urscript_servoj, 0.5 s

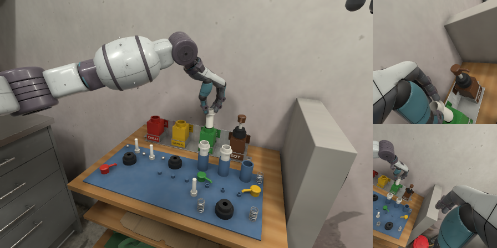R joints 131 70 -52 122 -88 108 -130, 521 -330 509, 0 0 -100, 100 0 0, 119, tips 21 -14 152, 30 130 154, 6 130 155. L joints 106 20 -67 73 60 -68 19, 931 -36 190, 5 1 -100, -86 51 -4, 21, tips 22 -36 153, 29 -76 154, 6 -79 155. Torso joints 450. Camera 255 -270 472, 80 40 -44, 46 -89 2
servoj([2.2835, 1.2157, -0.9145, 2.1262, -1.5310, 1.8834, -2.2668]) # right
rq_move(0) # right
set_thumb([0.021, -0.014, 0.152]) # right
set_index([0.030, 0.130, 0.154]) # right
set_middle([0.006, 0.130, 0.155]) # right
servoj([1.8468, 0.3434, -1.1749, 1.2764, 1.0498, -1.1952, 0.3317]) # left
rq_move(209) # left
set_thumb([0.022, -0.036, 0.153]) # left
set_index([0.029, -0.076, 0.154]) # left
set_middle([0.006, -0.079, 0.155]) # left
set_torso([0.450])

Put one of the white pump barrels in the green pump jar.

servoj([2.2807, 1.2172, -0.9158, 2.1278, -1.5318, 1.8813, -2.2667]) # right
servoj([1.7842, 0.3505, -1.2015, 1.2791, 1.0107, -1.1294, 0.3421]) # left
rq_move(241) # left
set_thumb([0.023, -0.045, 0.151]) # left
set_index([0.029, -0.071, 0.153]) # left
set_middle([0.006, -0.073, 0.152]) # left
set_torso([0.451])
